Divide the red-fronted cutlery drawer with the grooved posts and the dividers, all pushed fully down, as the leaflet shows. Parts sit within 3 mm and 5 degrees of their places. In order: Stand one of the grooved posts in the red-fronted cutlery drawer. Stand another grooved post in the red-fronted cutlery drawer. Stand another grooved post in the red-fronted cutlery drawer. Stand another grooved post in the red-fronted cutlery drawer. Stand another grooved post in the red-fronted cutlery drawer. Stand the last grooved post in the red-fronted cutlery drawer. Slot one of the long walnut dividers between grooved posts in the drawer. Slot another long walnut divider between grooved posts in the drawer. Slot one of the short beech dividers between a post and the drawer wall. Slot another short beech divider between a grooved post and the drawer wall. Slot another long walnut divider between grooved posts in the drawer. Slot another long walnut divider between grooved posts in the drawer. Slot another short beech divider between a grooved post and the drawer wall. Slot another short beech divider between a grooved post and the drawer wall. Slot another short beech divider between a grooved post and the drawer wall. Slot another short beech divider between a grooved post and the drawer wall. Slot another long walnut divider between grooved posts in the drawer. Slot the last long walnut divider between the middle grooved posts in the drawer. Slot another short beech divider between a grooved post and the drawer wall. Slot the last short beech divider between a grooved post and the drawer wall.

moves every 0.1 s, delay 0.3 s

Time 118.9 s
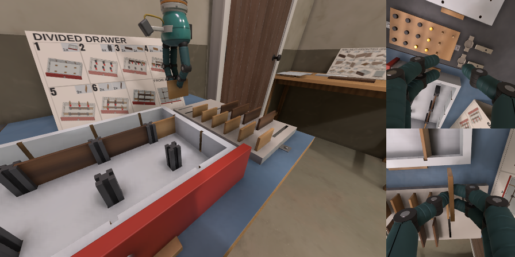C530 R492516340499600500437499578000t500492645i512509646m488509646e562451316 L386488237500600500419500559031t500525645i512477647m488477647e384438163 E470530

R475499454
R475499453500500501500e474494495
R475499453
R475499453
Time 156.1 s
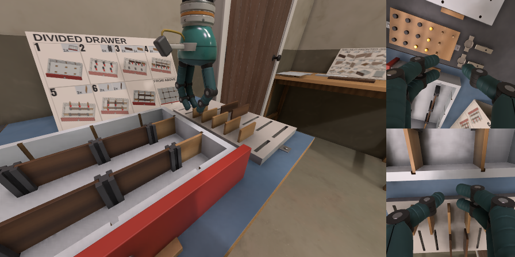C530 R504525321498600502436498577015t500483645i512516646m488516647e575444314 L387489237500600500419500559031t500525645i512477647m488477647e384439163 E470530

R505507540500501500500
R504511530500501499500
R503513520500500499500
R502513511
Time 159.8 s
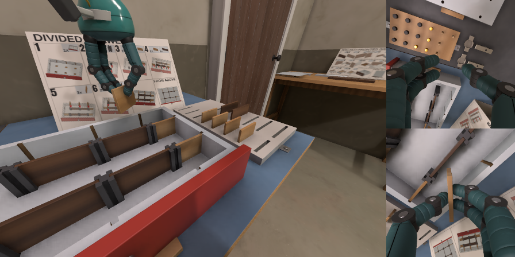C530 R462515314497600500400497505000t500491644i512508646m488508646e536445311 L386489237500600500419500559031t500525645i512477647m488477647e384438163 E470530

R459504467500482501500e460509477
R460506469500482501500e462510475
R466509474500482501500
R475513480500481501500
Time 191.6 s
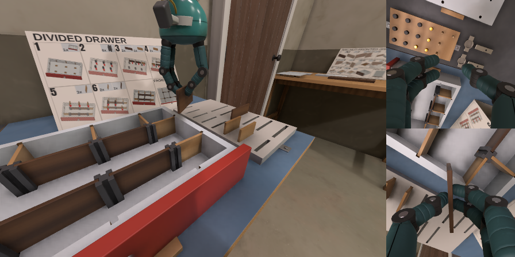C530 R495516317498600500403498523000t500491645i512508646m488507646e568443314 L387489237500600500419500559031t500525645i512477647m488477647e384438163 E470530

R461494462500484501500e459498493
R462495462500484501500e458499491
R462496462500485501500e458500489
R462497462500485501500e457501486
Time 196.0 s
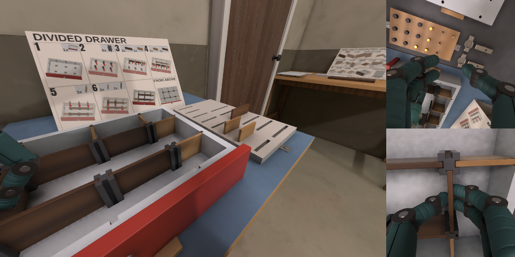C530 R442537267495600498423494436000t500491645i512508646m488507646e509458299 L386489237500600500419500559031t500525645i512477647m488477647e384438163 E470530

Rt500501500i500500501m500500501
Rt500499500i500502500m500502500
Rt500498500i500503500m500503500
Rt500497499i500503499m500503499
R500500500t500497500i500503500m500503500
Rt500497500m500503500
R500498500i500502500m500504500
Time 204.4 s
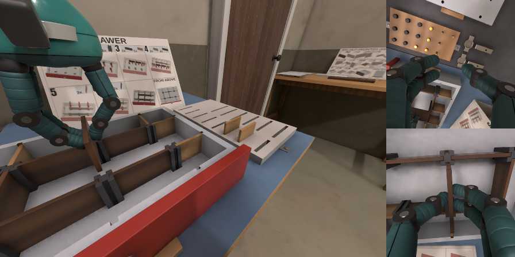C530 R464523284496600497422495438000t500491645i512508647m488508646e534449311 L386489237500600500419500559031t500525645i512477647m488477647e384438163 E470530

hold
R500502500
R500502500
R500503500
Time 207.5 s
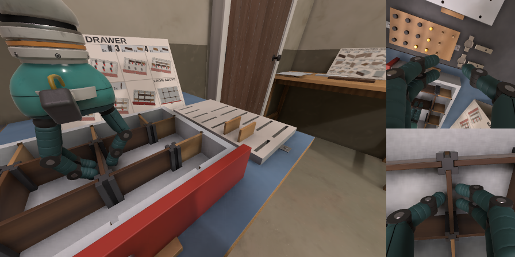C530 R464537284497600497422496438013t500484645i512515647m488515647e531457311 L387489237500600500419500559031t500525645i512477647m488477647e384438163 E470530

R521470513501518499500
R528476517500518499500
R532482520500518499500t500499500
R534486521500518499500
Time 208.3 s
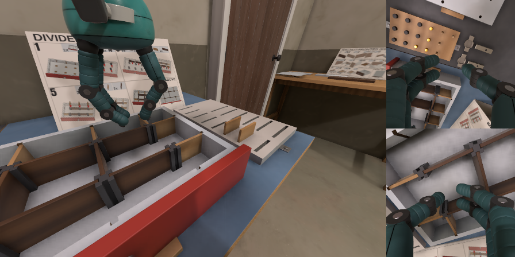C530 R480518294497600499404497472015t500483645i512516647m488516647e551444314 L386489237500600500419500559031t500525645i512477647m488477647e384438163 E470530

R536494522500518499500e538496494
R536494522500518499500e537497493
R536497522500518499500e535499492
R536499522500518499500e535499490
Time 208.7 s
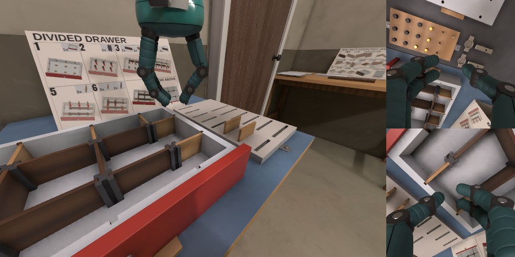C530 R496515303497600500400497500015t500483645i512516647m488516647e569440313 L387489237500600500419500559031t500525645i512477647m488477647e384438163 E470530

R536501522500519499500
R535507521500519499500
R532516520500518499500
R528523517500518499500
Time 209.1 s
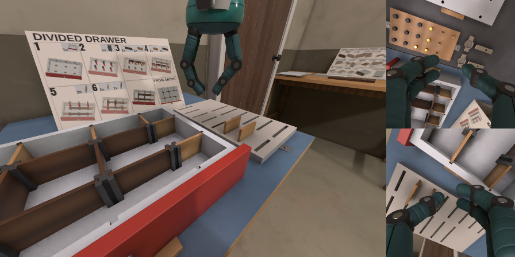C530 R512513313498600500404498527015t500483645i512516647m488516647e585439309 L387489237500600500419500559031t500525645i512477647m488477647e384438162 E470530

R521529513500518499500
R513530508500518500500
R507526504500518500500
R503518501500518500500
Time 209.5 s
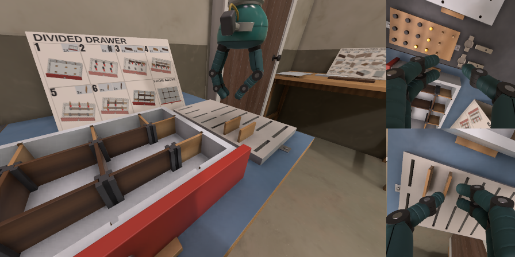C530 R526520321499600500416500554015t500483645i512516647m488516647e596443306 L386489237500600500419500559031t500525645i512477647m488477647e384439163 E470530

R500510500500513499500
hold
hold
R500505500500500501500
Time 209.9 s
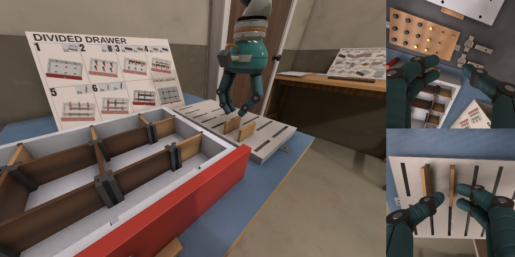C530 R530531323500600500434500575015t500483645i512516647m488516647e597447306 L387489237500600500419500559031t500525645i512477647m488477647e384438163 E470530

R500510501e498500501
R500514501
R499515500t500504500i500495500m500495500
R500513499t500505500i500494500
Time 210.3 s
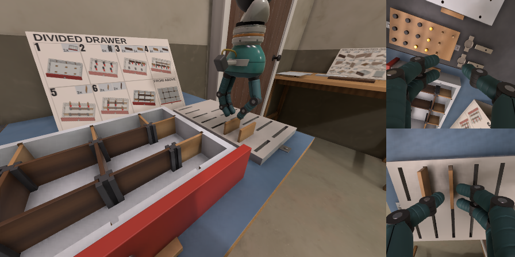C530 R530532324500600500437500578015t500483645i512516647m488516647e597447307 L386489237500600500419500559031t500525645i512477647m488477647e384438163 E470530

R500507500t500505500i500494500m500494500
R500503500t500505500i500494499m500494499
Rt500505500i500494499m500494499
Rt500499500i500499500m500497500
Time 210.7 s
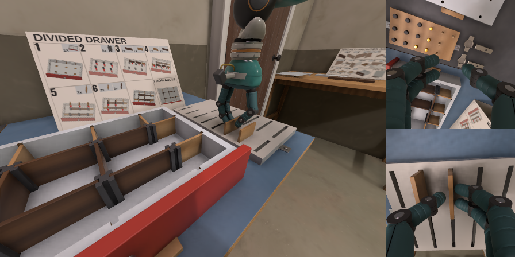C530 R530538324500600500437500578010t500486645i512512647m488513647e595449308 L386489237500600500419500559031t500525645i512477647m488477647e384439163 E470530

Rt500508496i500493497m500494497
R500499500t500517491i500487494m500488494
R500490500500499500500t500523487i500482491m500483491
R499478499500498500500m500484492
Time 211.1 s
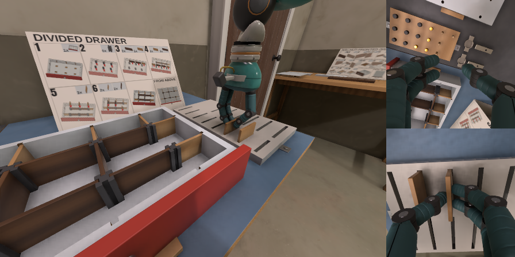C530 R530539324500600500437500578003t500488646i512509647m488509647e595449308 L387489237500600500419500559031t500525645i512477647m488477647e384439163 E470530

R495468495500492500500
R490462490500485500500t500521489
R481465480500482500500
R472471471500481500500
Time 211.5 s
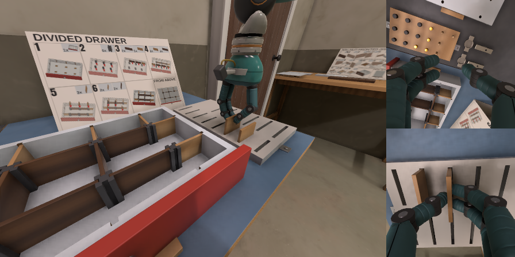C530 R530534324500600500436500577000t500490644i512508646m488507646e596448307 L387489237500600500419500559031t500525645i512477647m488477647e384439163 E470530

R465480466500481500500e473489509
R463487464501481501500e466488509
R462493462500482501500
R462495461500482501500
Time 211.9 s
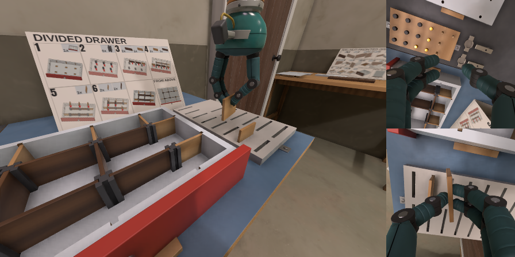C530 R523521317499600500421499561000t500491644i512508646m488508646e593443307 L387489237500600500419500559031t500525645i512477647m488477647e384439163 E470530

R463499461500482500500
R462499461500482501500
R461499461499481501500e450498502
R462499461499481501500e449497498
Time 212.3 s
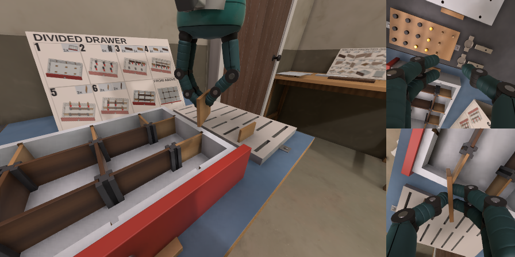C530 R505516299498600501406498533000t500491644i512508646m488508646e576439312 L387489237500600500419500559031t500525645i512477647m488477647e384438163 E470530

R462499461500482501500e449499495
R462499462500482501500e449501491
R462500462500482501500e450502488
R462501462499481501500e451503485
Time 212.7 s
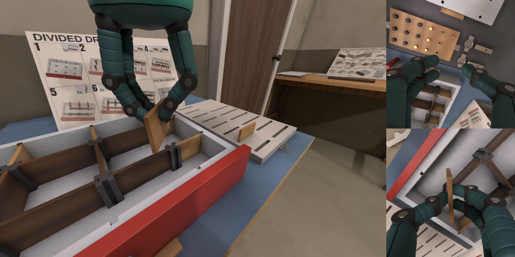C530 R490515284498600500400498509000t500491644i512508646m488508646e554438313 L386489237500600500419500559031t500525645i512477647m488477647e384438163 E470530

R463503462499481501500
R465505464500482502500
R471509470500482502500
R478512477499482501500
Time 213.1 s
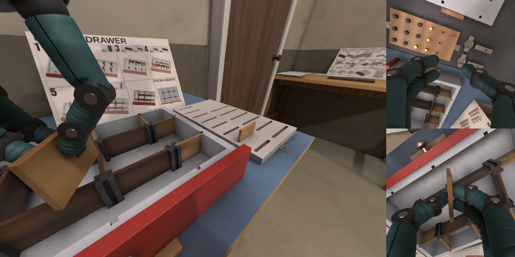C530 R471515265497600499403497477000t500491644i512508646m488508646e531439307 L386489237500600499419500559031t500525645i512477647m488477647e384438163 E470530

R486513486499482501500
R493512494499483501500
R498508498500489501500
hold
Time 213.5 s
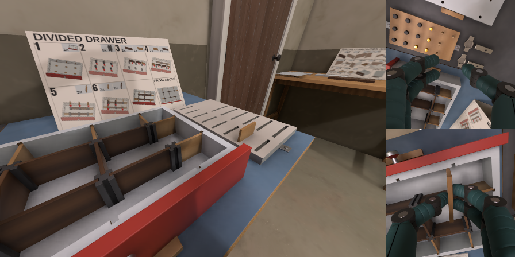C530 R458518252496600497413495451000t500491644i512508646m488508646e515443300 L386489237500600500419500559031t500525645i512477647m488477647e384438163 E470530

hold
hold
hold
R500501501499500500500t500520490i500482491m500483492
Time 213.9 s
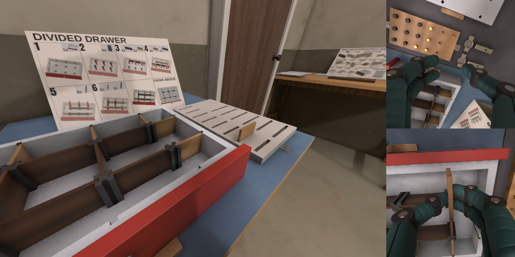C530 R456522250495600497422494437000t500491644i512508646m488508646e513447299 L387489237500600500419500559031t500525645i512477647m488477647e384438163 E470530

R499503501
R499503501499500501500
R499502501
R500502500
R500502500
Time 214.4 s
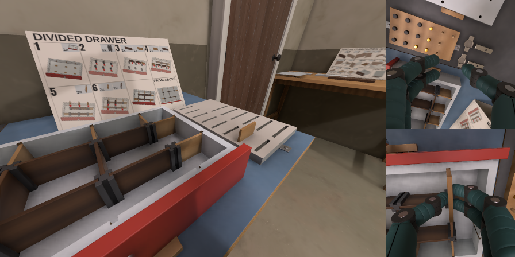C530 R456522250495600496422494437000t500491645i512508646m488508646e513447300 L386489237500600500419500559031t500525645i512477647m488477647e384438163 E470530

R500502500
R500502500
R500503500
R500503500e499498499
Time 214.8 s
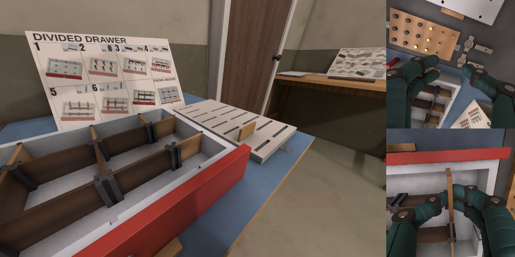C530 R456523250495600495422493437000t500491645i512508646m488508646e513448300 L386489237500600500419500559031t500525645i512477647m488477647e384438163 E470530

R500502500
R500501500
R500502500
R500502500
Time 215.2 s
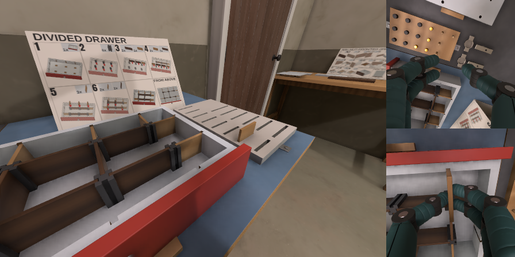C530 R456525250495600495422493437000t500491645i512508646m488508646e513448300 L386489237500600500419500559031t500525645i512477647m488477647e384438163 E470530

hold
hold
R500507500
R500515500
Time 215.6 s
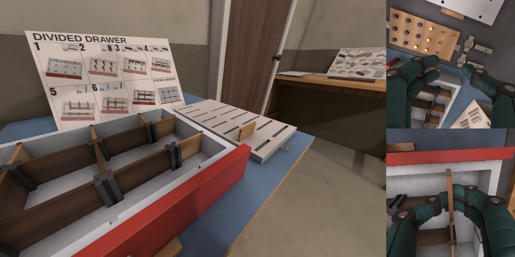C530 R456525250495600495422493437000t500491645i512508646m488508646e513448300 L386489237500600500419500559031t500525645i512477647m488477647e384438163 E470530

R500519500
R500519500
R500517500
R500513500
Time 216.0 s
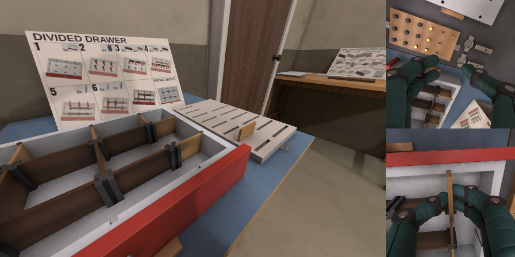C530 R456528250495600495422493437000t500491645i512508646m488508646e512450300 L386489237500600500419500559031t500525645i512477647m488477647e384438163 E470530

R500509500
R500506500
hold
R501502500
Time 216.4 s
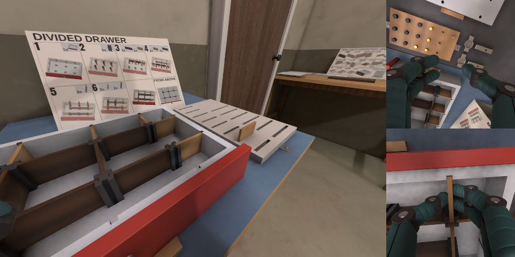C530 R456535250495600495422493437000t500491645i512508646m488508646e511455300 L386489237500600500419500559031t500525645i512477647m488477647e384438163 E470530

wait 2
R500501499t500510495i500490495m500491496
Rt500499500i500499500m500499500
Rt500499500i500501500m500501500
R501501500t500498500i500503500m500503500
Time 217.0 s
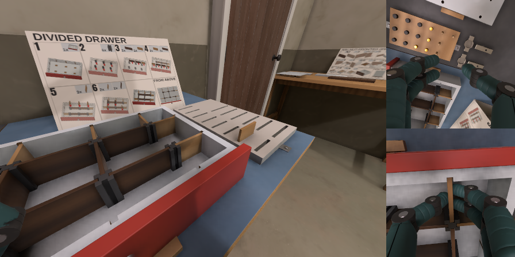C530 R456537250494600495422493437000t500491645i512508646m488508646e511456300 L386489237500600500419500559031t500525645i512477647m488477647e384438163 E470530

Rt500497500i500504500m500504500
R500500500t500497500i500504500m500504500
Ri500504500m500504500
R500498500
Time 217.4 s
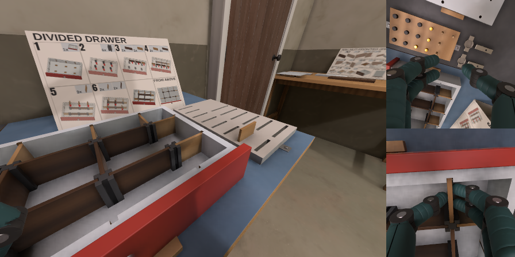C530 R456537250495600495422493437005t500488645i512510647m488510647e511456300 L386489237500600500419500559031t500525645i512477647m488477647e384438163 E470530

R500490500t500499500i500502500
R502481501500502500500m500501500
R509478508500509500500e512482505
R518480515500515499500t500498500i500501500m500502500
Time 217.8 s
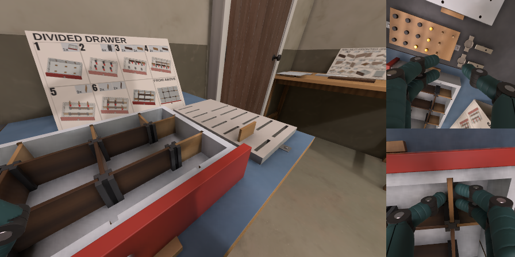C530 R456537250495600495422493437011t500485645i512514647m488514646e511456300 L386488237500600500419500559031t500525645i512477647m488477647e384438163 E470530

R529485523500518499500
R536490529500519499500i500501500m500501500
R539493532501519499500
R540495532501518499500e546489516
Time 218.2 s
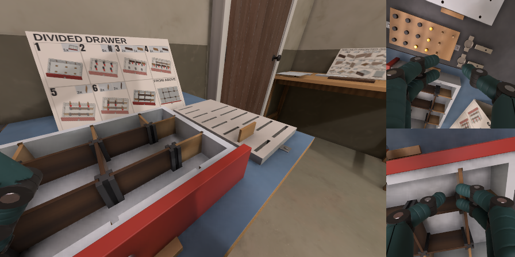C530 R461528255494600496414493450014t500484645i512515647m488515647e516449302 L387489237500600500419500559031t500525645i512477647m488477647e384438163 E470530

R540497532500518499500e548491513
R539498532500519498500e549494511
R539499533500519498500e550497508
R539499533500518499500e552497504
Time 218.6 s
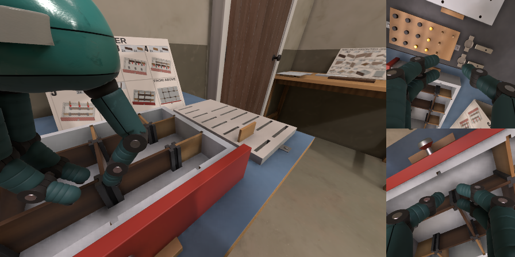C530 R479525268494600499403494477016t500483645i512516647m488516647e536445311 L387489237500600500419500559031t500525645i512477647m488477647e384438163 E470530

R540499532500518499500e553497500
R540499532500518499500e552497496
R540499532500518498500
R540499532500519498500
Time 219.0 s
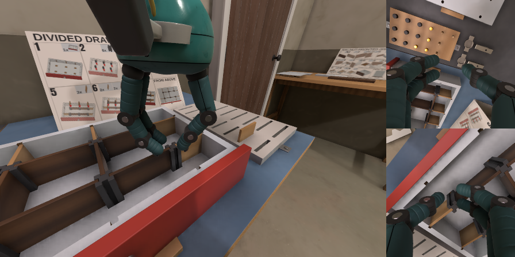C530 R494525281495600500400495502016t500483645i512516647m488516647e559443314 L386489237500600500419500559031t500525645i512477647m488477647e384438163 E470530

R539499532500519499500
R539501532500518499500
R539504532500518499500
R538506531500518499500
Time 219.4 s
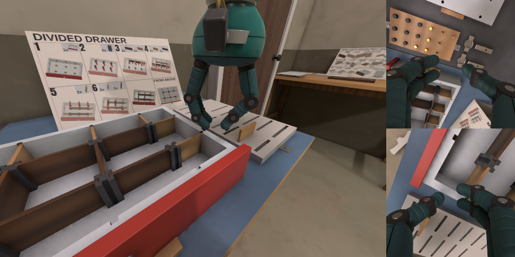C530 R514524297497600500406497533016t500483645i512516647m488516647e582442311 L386489237500600500419500559031t500525645i512477647m488477647e384438163 E470530

R532509526500518498500
R524512520500519498500e514501492
R515513512500519499500e507501496
R507511506500517500500e502502499
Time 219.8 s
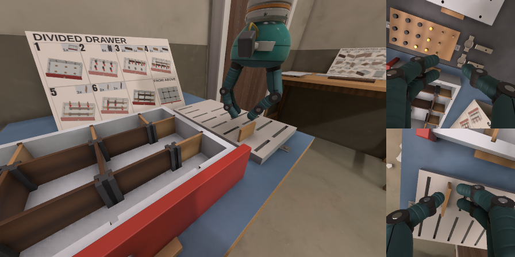C530 R531526310498600500418498558016t500483645i512516647m488516647e600444304 L386489237500600500419500559031t500525645i512477647m488477647e384438163 E470530

R502508502500510499500
R500502501
R500501500500501500500
hold
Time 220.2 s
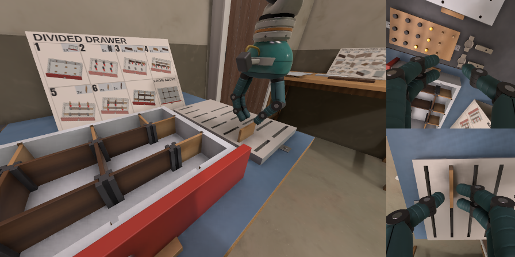C530 R537531315500600500435500576016t500483645i512516647m488516647e604445302 L387489237500600500419500559031t500525645i512477647m488477647e384439163 E470530

hold
R500504500
R500509500
R500514500499499500500
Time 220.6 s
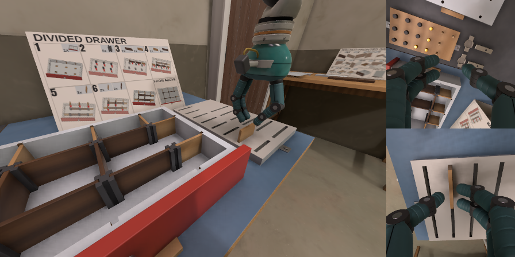C530 R537532315500600500438500578016t500483645i512516647m488516647e604445302 L387489237500600500419500559031t500525645i512477647m488477647e384439163 E470530

R500516500t500503501i500495500m500496500
R500513500t500504501m500495500
R499507500t500504500i500494500m500495500
R500503500t500506500i500494500m500495500
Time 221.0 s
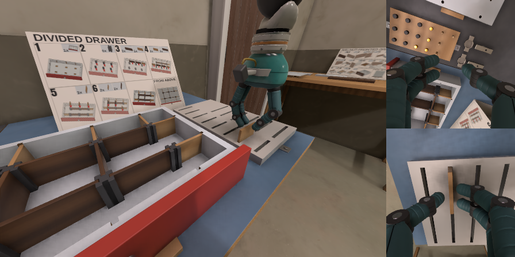C530 R537536315500600499437501578015t500483645i512516647m488516647e603446303 L387489237500600500419500559031t500525645i512477647m488477647e384439163 E470530

Rt500506500i500494500m500495500
R500500500t500505500i500494500m500495500
Rt500502499i500498499m500499500
R500499500t500510495i500491496m500493497
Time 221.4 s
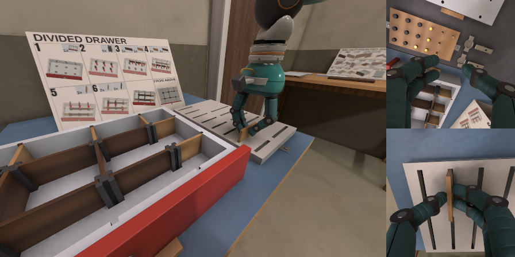C530 R537539315500600499437501578004t500488646i512509647m488510647e602448304 L387489237500600500419500559031t500525645i512477647m488477647e384439163 E470530

R500490500t500518490i500485492m500487493
R500480500500498500500t500524487i500480490m500482491
R499474498501491501500i500481490
R497473497501485501500
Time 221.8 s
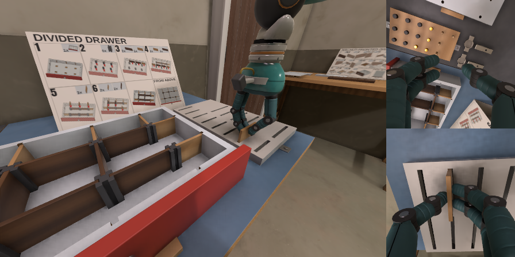C530 R537539315500600499437501578001t500490646i512508647m488508647e602448304 L386489237500600500419500559031t500525645i512477647m488477647e384439163 E470530

R493473495500482500500
R490475493500482500500
R487478490500482500500
R484480487500481500500
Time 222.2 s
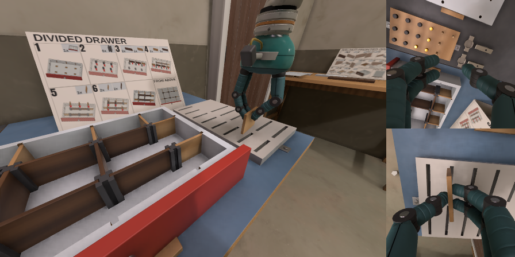C530 R536527314499600500425499567000t500491645i512508647m488508646e605445301 L387489237500600500419500559031t500525645i512477647m488477647e384439163 E470530

R482483486500481501500e486492505
R480486485500482501500e485491506
R479489483500482501500
R479491483500482501500
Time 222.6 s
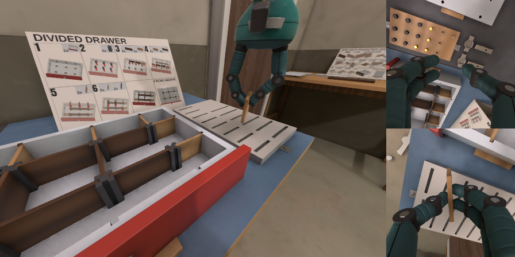C530 R529518309498600500410498543000t500491645i512508647m488508646e602442302 L386489237500600500419500559031t500525645i512477647m488477647e384439163 E470530

R479493483500482501500
R478495482500481501500
R477496482500481501500
R477497483500482501500
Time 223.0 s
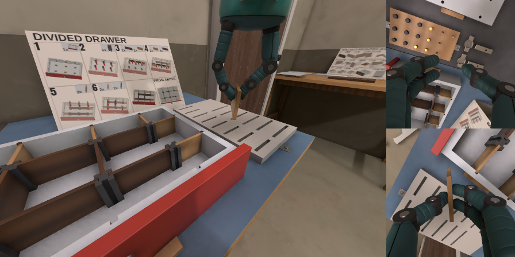C530 R520513302497600500401497516000t500491645i512508647m488508646e595438305 L386488237500600500419500559031t500525645i512477647m488477647e384438163 E470530

R478499483500482501500
R478502482499482501500e472497506
R478505483499482501500
R480509484500482501500
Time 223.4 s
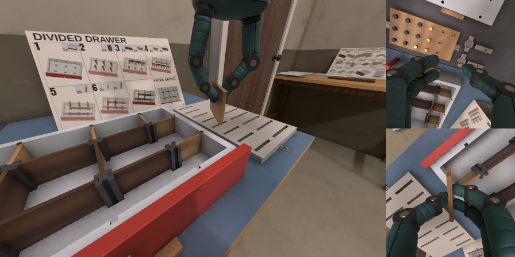C530 R510511294496600499401496488000t500491645i512508647m488508646e585437309 L386489237500600500419500559031t500525645i512477647m488477647e384438163 E470530

R484516486500481501500
R487520490499481501500
R492519495499482501500
R497515498500483501500
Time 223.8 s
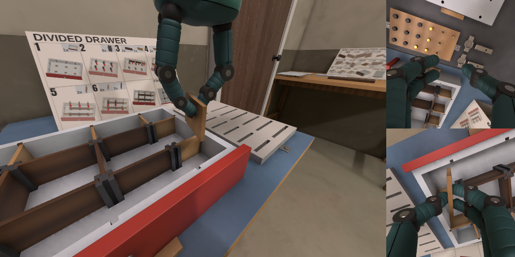C530 R501514287495600498408495461000t500491645i512508647m488508646e573438312 L386489237500600500419500559031t500525645i512477647m488477647e384438163 E470530

R500508499500489501500
hold
hold
hold
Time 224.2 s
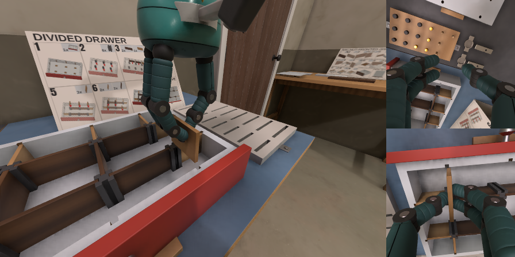C530 R498522285495600496422494438000t500491645i512508647m488508646e567443314 L387489237500600500419500559031t500525645i512477647m488477647e384438163 E470530

R500501500501501499500
R501502499501501498500
R501503499501500498500
R501503499501500498500
R500503499
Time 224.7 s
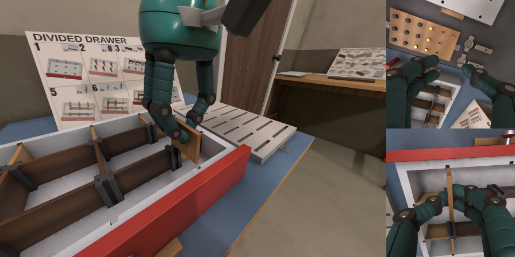C530 R498522285495600496422494438000t500491645i512508647m488508646e567443314 L386489237500600500419500559031t500525645i512477647m488477647e384438163 E470530

hold
R500502500
R500503500
R500503500
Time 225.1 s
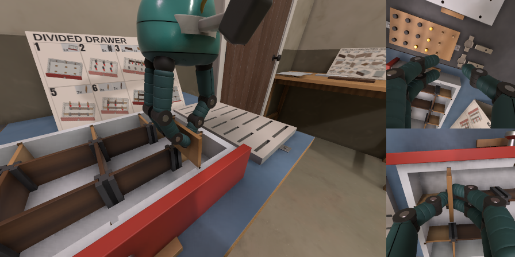C530 R499523284498600497422497438000t500491645i512508647m488508646e565444315 L386489237500600500419500559031t500525645i512477647m488477647e384438163 E470530

R500502500
R500502500
R500502500
R500502500
